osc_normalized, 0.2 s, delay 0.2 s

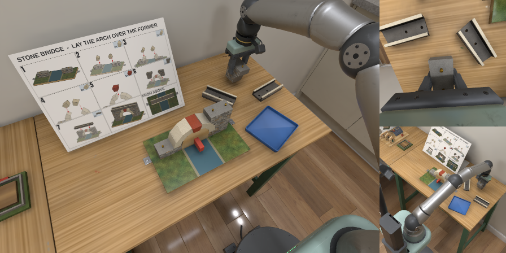R 713 -98 70, 0 0 -100, 4 100 0, 44. Camera 247 386 598, 48 -29 -82, -48 -88 3

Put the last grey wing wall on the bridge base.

[-0.097, 0.216, 0.146, 0.001, -0.004, 0.221, 0.39]
